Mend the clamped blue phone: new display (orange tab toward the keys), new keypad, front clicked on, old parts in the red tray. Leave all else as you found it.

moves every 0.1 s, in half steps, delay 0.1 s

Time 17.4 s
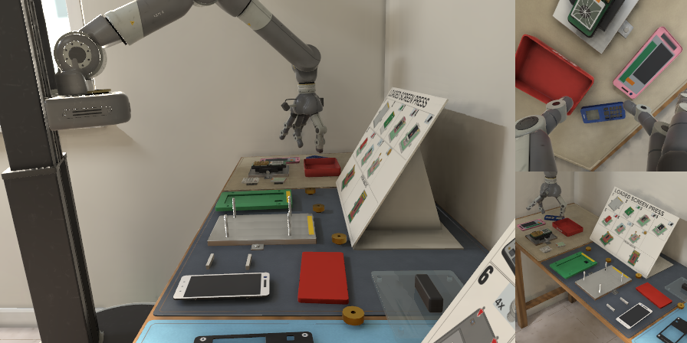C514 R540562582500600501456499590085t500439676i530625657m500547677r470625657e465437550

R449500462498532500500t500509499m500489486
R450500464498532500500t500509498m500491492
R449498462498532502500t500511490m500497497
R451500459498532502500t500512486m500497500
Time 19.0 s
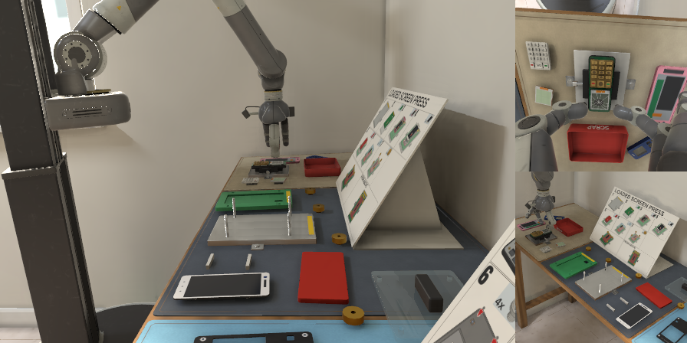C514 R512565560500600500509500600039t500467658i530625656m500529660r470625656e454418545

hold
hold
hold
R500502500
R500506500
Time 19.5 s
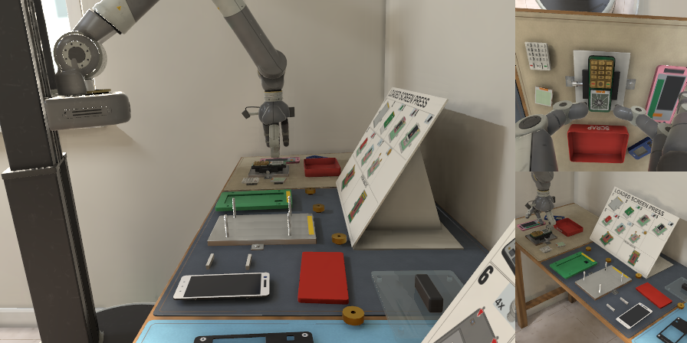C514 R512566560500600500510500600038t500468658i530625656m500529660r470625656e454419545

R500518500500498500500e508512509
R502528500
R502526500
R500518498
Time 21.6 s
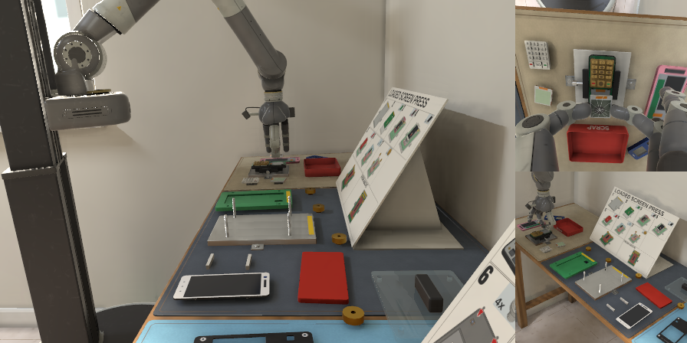C514 R513566560500600500509500600028t500473658i530604672m500524660r470604672e453419546

hold
hold
R500496500m500495498r500499500
R504494499t500503499i500501499r500501499
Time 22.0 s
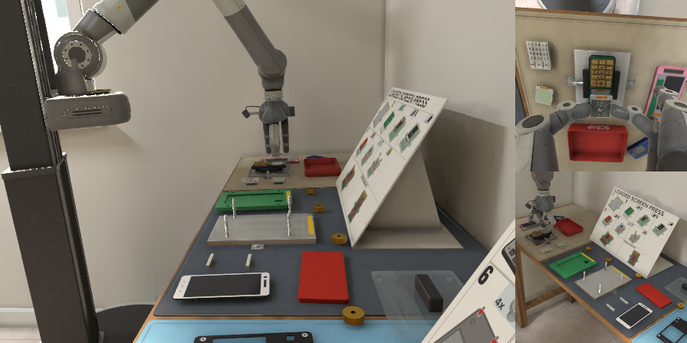C514 R513565560500600500509500600028t500473658i530598676m500524660r470597675e453418546

R520494499500498500500i500503498m500496498r500504498
R540496496500494500500i500505497r500506497
R560498492502484502500i500506496r500507497
R574500492504476501500i500506497r500506497
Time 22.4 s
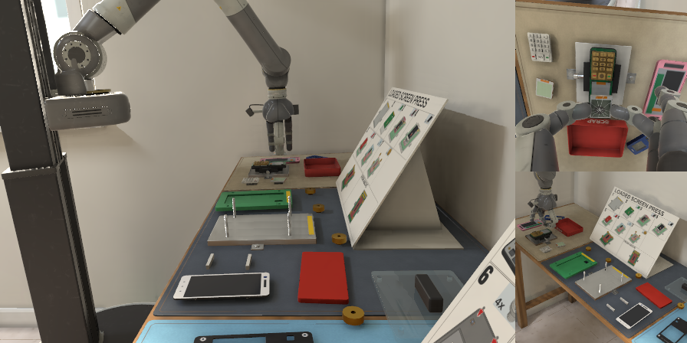C514 R517564560500600500506500600028t500473658i530600674m500524660r470600674e455420545

R582500491504472499500i500506497r500505497
R582502491504472499500m500497499r500504498
R578502491502476500500t500502499i500503498r500504498
R568506493502482500500
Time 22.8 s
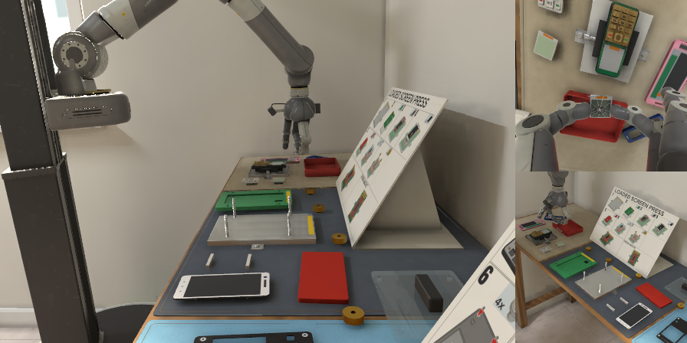C514 R534564558499600503486497599028t500473658i530607670m500524660r470606670e463430539

R546512495502490498500m500496498
R522518498i500502499r500501499
R508514499
R502508500
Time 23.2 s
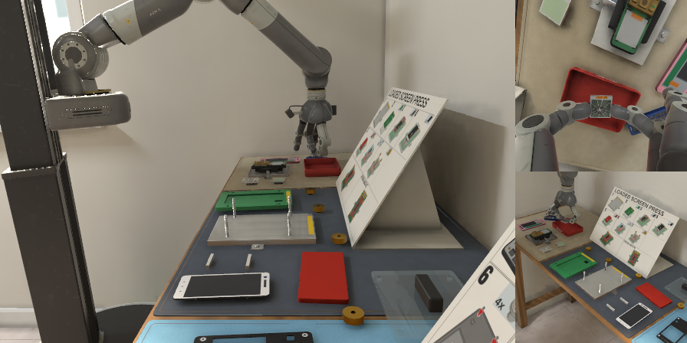C514 R545567557498600503477496597028t500473658i530609669m500524660r470609669e468439537

R500504500
hold
hold
R498502500
R496508499
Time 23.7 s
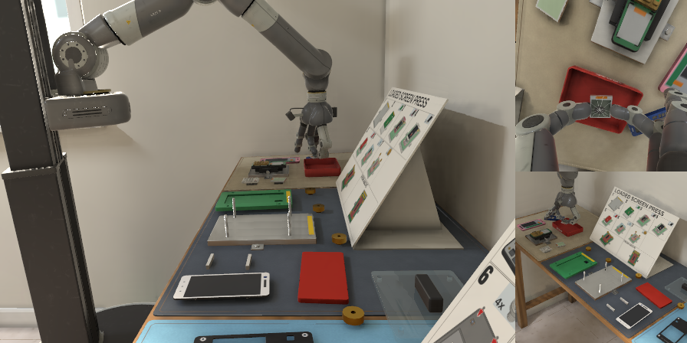C514 R545568557499600503477496597028t500473658i530610668m500524660r470610668e469440537

R493524497
R495540497
R498542498
R500534500
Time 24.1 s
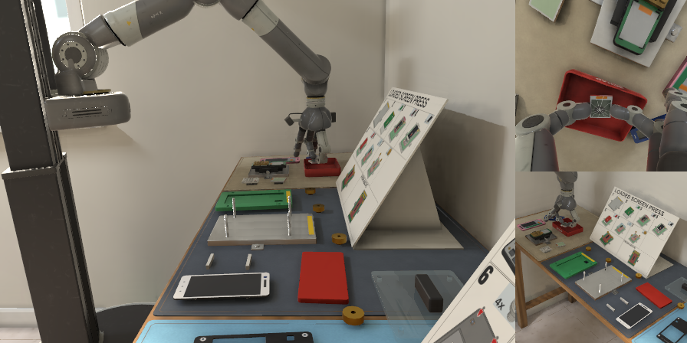C514 R544573556499600503477496597028t500473658i530610668m500524660r470610668e470442537

R500522500
R500510500m500497499
Rt500501500m500499500
Rt500499500m500501500
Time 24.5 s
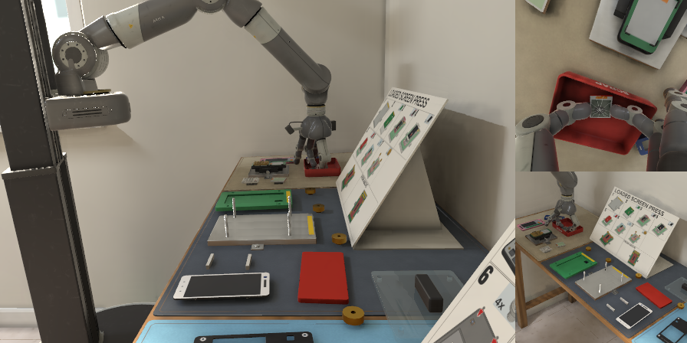C514 R544579556499600503477496597028t500473658i530610668m500524660r470610668e471446537

Rt500497500m500502500
Rt500496500m500504500
Rt500497500i500506496r500506496
Ri500510492r500510493
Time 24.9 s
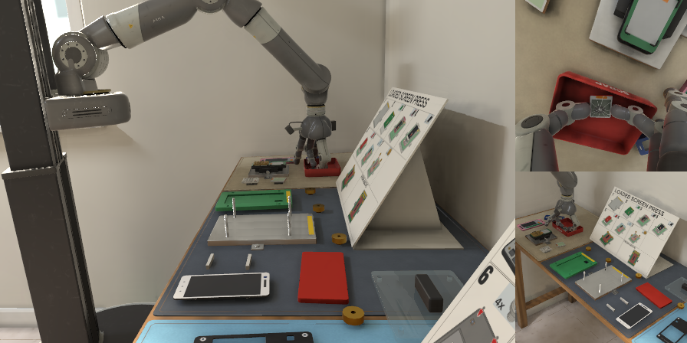C514 R544578556499600503477496597031t500471658i530610668m500526660r470610668e471446537

Ri500511491r500511492
Ri500509493r500509493
Ri500506495r500506495
hold
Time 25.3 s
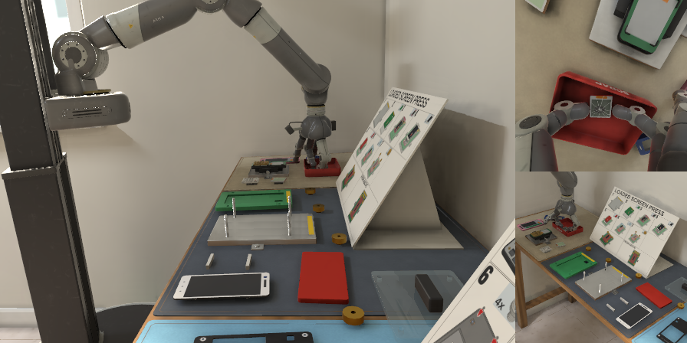C514 R544578556499600503477496597035t500469658i530621660m500528660r470620660e471446537

Ri500501499r500502498
Ri500501499
Rr500501499
R500496500
R498490500
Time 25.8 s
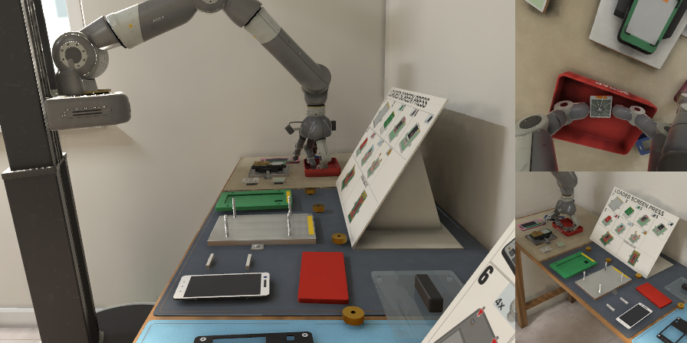C514 R544578556499600503477496597036t500469658i530624657m500528660r470624657e471446537

R496472501
R492456501t500498500m500503500
R480450503
R462456504500504500500
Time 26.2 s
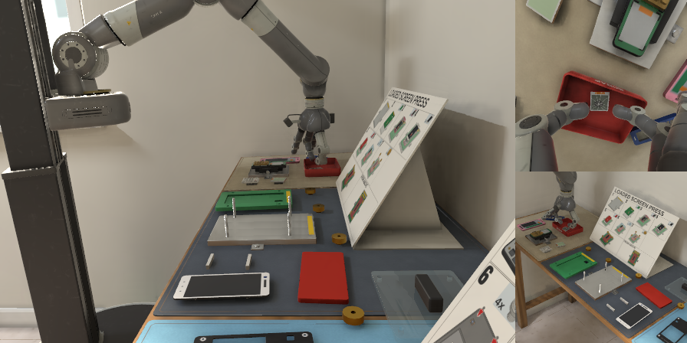C514 R543571557499600504477496597037t500469658i530624657m500529660r470624657e469441537

R438470506498512500500
R418486507498518500500t500499500e461440523
R406496509498522500500e458444527
R400498510496526503500
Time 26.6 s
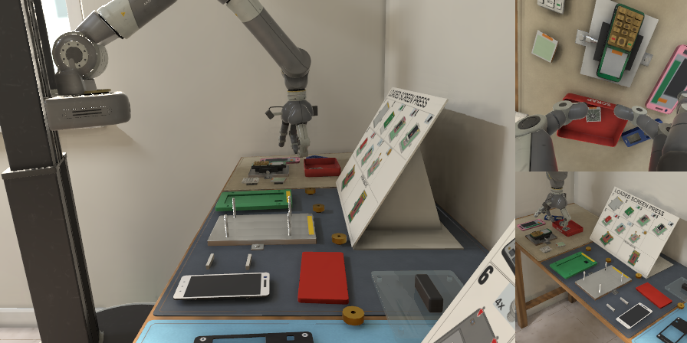C514 R528566558500600503488497599040t500467658i530624657m500531660r470624657e462428539

R400498510496526503500
R404498509496522501500
R422500507498516500500
R442500505498508502500
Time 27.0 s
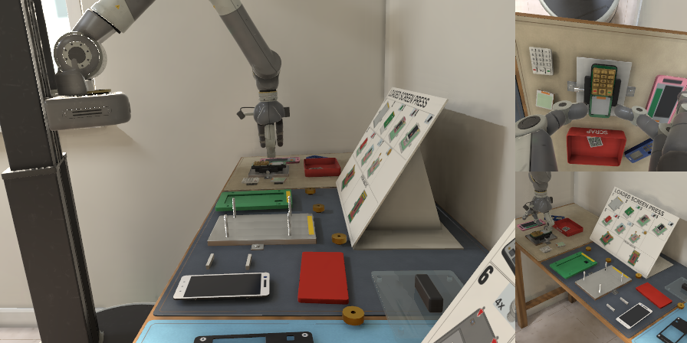C514 R506566560501600500506500600040t500467658i530624657m500531660r470624657e452417545

R468500503
R484500503500500502500
R494500501
hold
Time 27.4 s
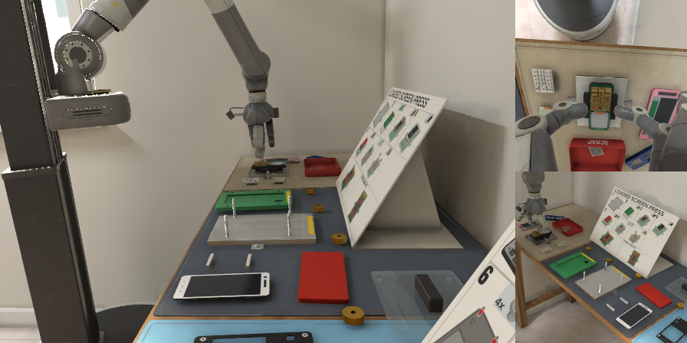C514 R500566561500600500509500600040t500467658i530624657m500531660r470624657e448413546

hold
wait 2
R500502500
R500508500
R500518502
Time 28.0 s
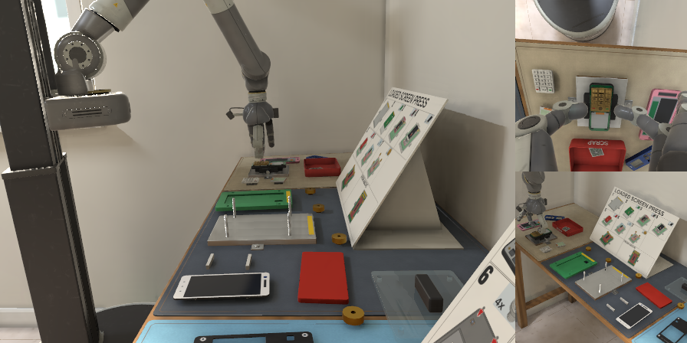C514 R500566561500600500508500600040t500467658i530624657m500531660r470624657e448414546

R500526502
R500524500
R500518500
R500510500
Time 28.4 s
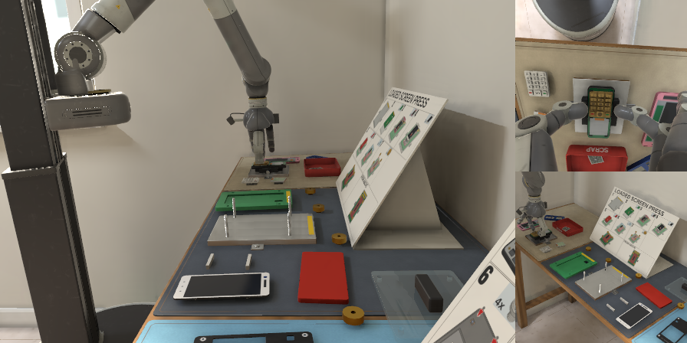C514 R500571561500600500508500600040t500467658i530624657m500531660r470624657e451417547

R500504500
hold
Rt500505500m500496500
Rt500512500m500488500
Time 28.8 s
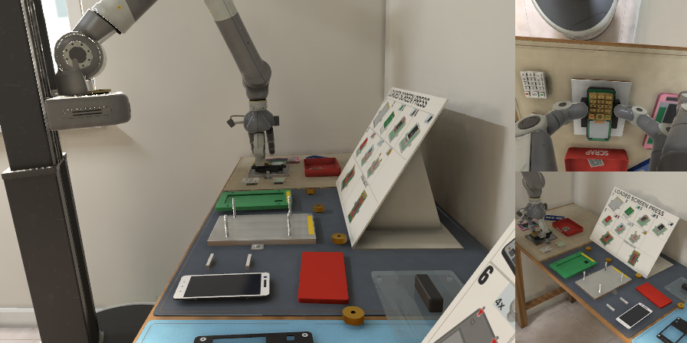C514 R500572561500600500508500600040t500467658i530624657m500531660r470624657e452418547

Rt500502500i500499501m500497499r500499501
R500500500t500501500i500501500m500498500r500501500
Rt500499498i500500501m500497498r500500501
Rt500502498i500495504m500494498r500494505
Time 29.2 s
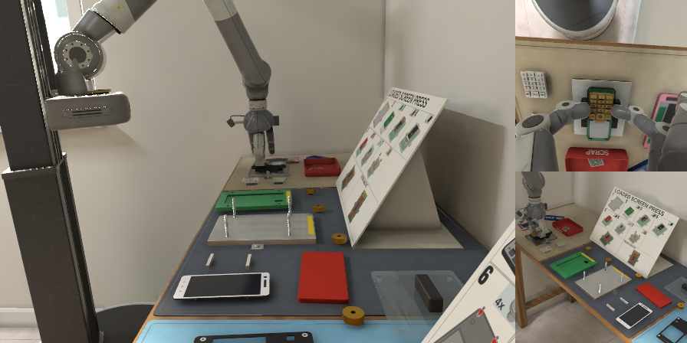C514 R500572561500600500508500600031t500471658i530625657m500526660r470625656e452418547

Ri500493506r500493506
Rt500503499i500492506r500492506
R500496500i500492506m500494498r500492506
R500490500t500504498i500492506r500492506
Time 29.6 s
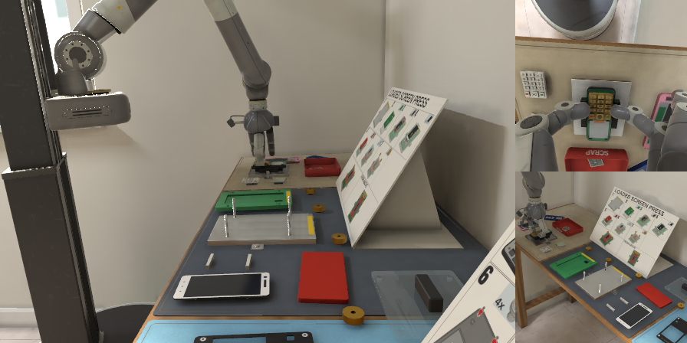C514 R500572561500600500508500600031t500470658i530617663m500525660r470617663e452418547

R500482500i500492505r500492505
R500474500i500492505r500492505
R500470500i500492505r500492505
R500478500t500504499i500492505r500492505
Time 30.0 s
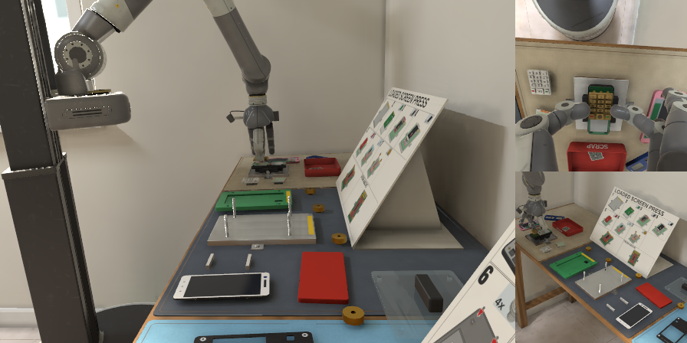C514 R500567561500600500508500600031t500471658i530607669m500525660r470607670e450415547

R500490500i500492505r500492505
Ri500493504r500493503
R500498500
hold
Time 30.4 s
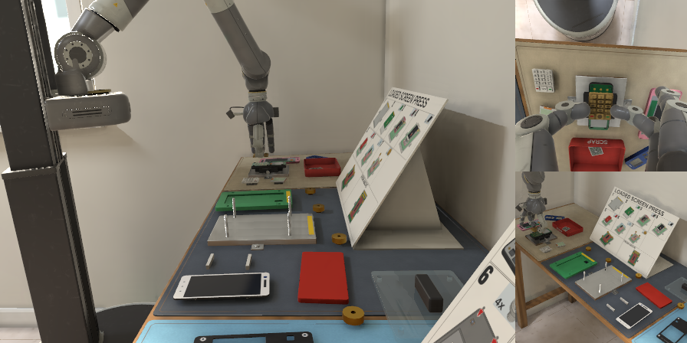C514 R500565561500600500508500600031t500471658i530599675m500525660r470598675e448413546

Ri500498500r500497501
hold
R502498500t500503498m500495498r500501500
R506494499t500503499i500503499r500504499
R524494498500498500500i500506498m500496499r500506497
R544496497500494500500t500502499i500507497r500506497
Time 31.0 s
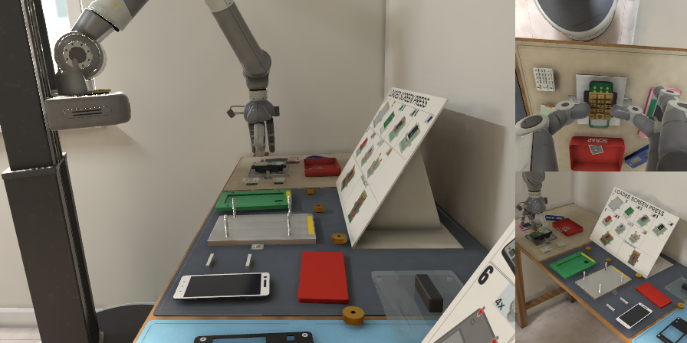C514 R501564561500600500508500600031t500471658i530598675m500525660r470598675e448413546

R570498495500486500500i500506497r500506497
R590500494502476500500i500505497r500506497
R598500492504468499500i500504497r500505497
R600500492504466499500i500504497
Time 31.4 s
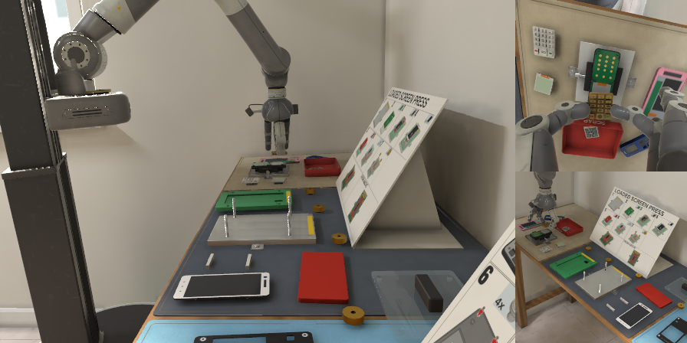C514 R518564560499600501494499600031t500471658i530605671m500525660r470605671e454419543

R602500492502468500500r500503498
R600502494502468500500i500503498m500497499
R592504495504474499500r500502499
R580506493502480498500
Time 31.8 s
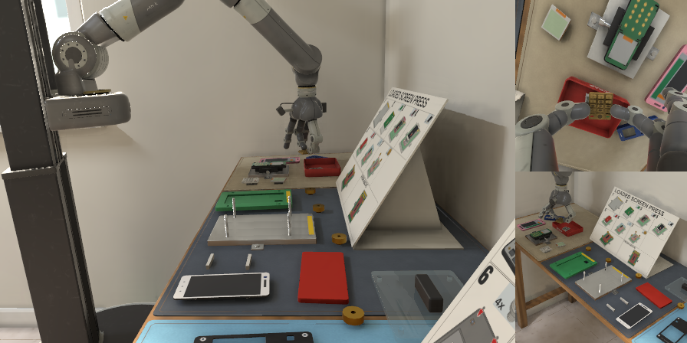C514 R540564558498600503469497595031t500471658i530608669m500525660r470608669e465432537

R554510495
R529516501502496498500
R512514500
R504510497
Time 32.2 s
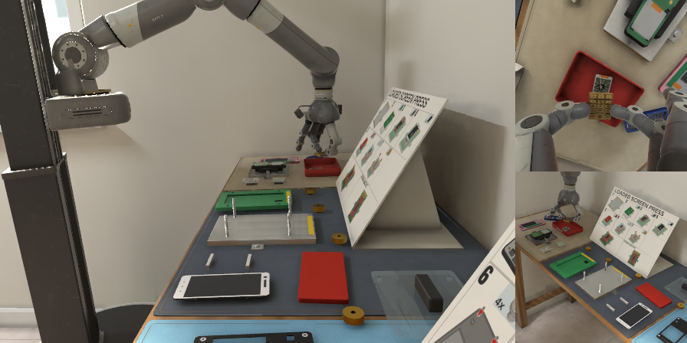C514 R550567558498600504462496592031t500471658i530609668m500525660r470610669e471444536

R500504500
hold
hold
hold
R500504500
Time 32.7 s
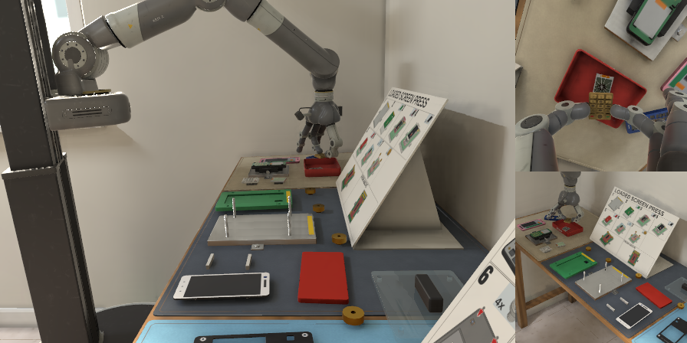C514 R551568558499600504462496592031t500471658i530609668m500525660r470610669e471445536

R498510500
R498524500
R498538500500502500500
R498542500
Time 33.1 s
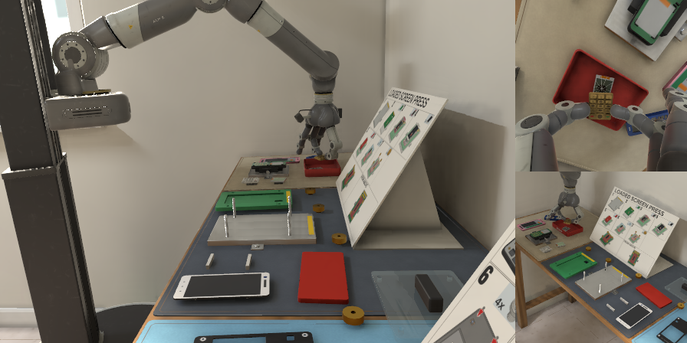C514 R550570558499600504462496592031t500471658i530609668m500525660r470610669e472446536

R500536500
R500522498
R500508500i500501500r500501499
R498504500t500501500m500499500r500501500
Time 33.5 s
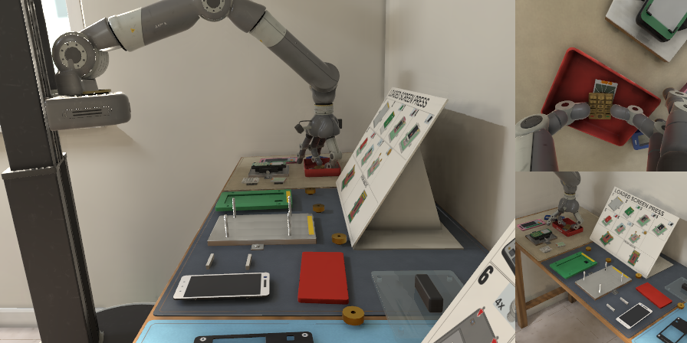C514 R550578558499600504463496593031t500471658i530609668m500525660r470610669e473451536

Rt500499500i500499500m500501500r500500501
Rt500498500m500502500r500499501
Rt500496500i500499500m500504500r500499500
Rt500496500
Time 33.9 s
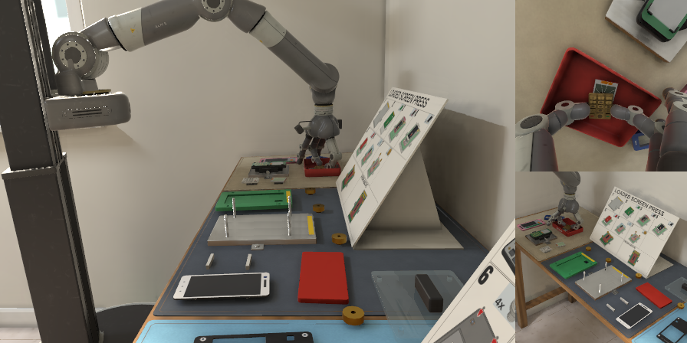C514 R550578558499600504463496593032t500470658i530608669m500525660r470610669e473451536

Rt500498500m500504501r500500499
Ri500507496r500506496
Ri500510494r500510493
Rt500501500i500511492m500501500r500512491
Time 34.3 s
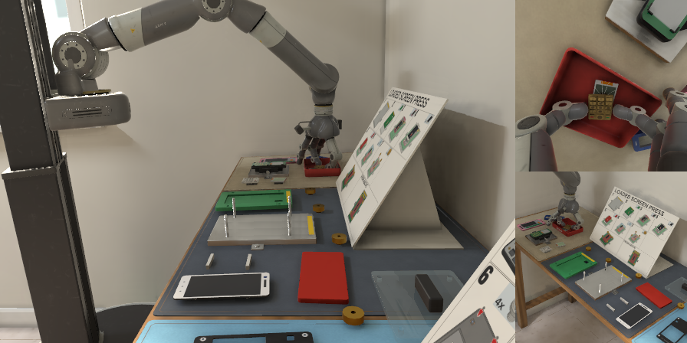C514 R550578558499600504463496593039t500467658i530610668m500529660r470610668e473451536

Ri500508493r500509493
Ri500505495r500506495
Ri500503497
R500498500i500503498r500501499
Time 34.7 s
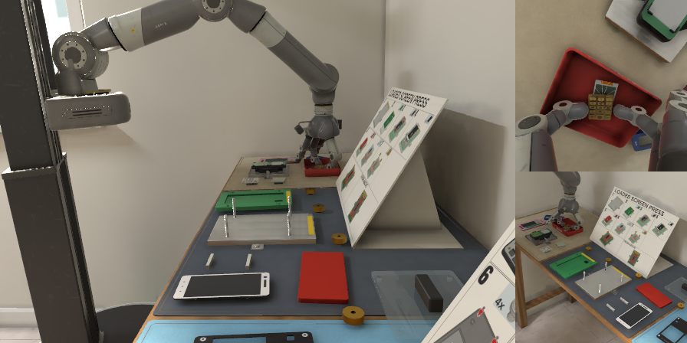C514 R550578558499600504463496593039t500468658i530618663m500530660r470624658e473451536

R500496500
R500490498i500505496
R498474498i500505495r500501499e495482505
R495458497498502500500t500497500i500504496m500503500e487468506
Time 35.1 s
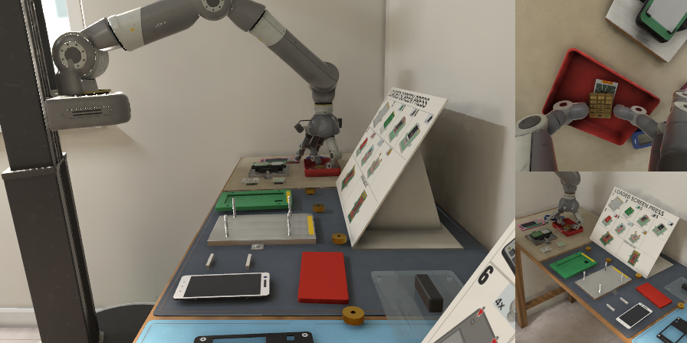C514 R550577557499600504463496593039t500468658i530621660m500530660r470624658e473450536

R484450490498510500500i500503497e482454499
R472454478500522500500i500505496e477444494
R467470471500542500500
R463486472500562502500
